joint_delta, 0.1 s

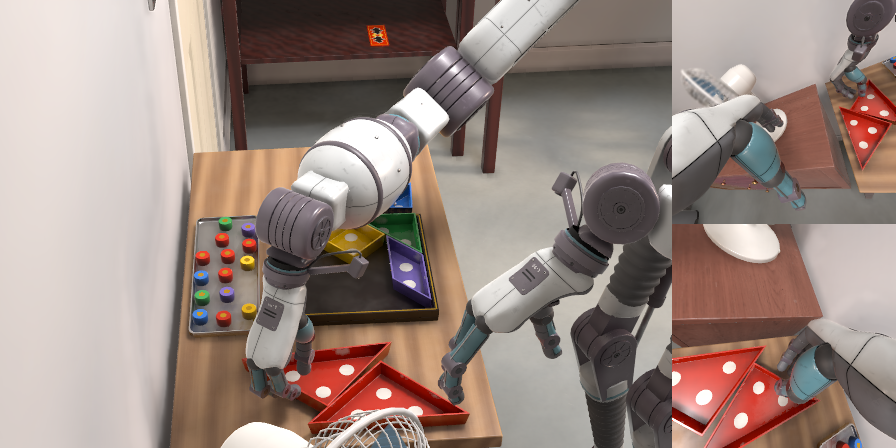R joints 53 5 -45 62 31 -77 6, 764 55 56, -27 -16 -95, 83 47 -31, 16, tips 21 40 153, 30 76 154, 6 76 154. L joints 34 61 -32 123 41 -75 45, 591 317 247, 0 0 -100, -100 0 0, 119, tips 21 13 152, 30 -130 154, 6 -130 154. Torso joints 569. Base. Camera 1117 1041 1132, -31 -73 -61, -91 40 -1

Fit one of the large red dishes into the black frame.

R496498500488496512501501t500499500i500500500m500501500 Lt500500500 B500500500
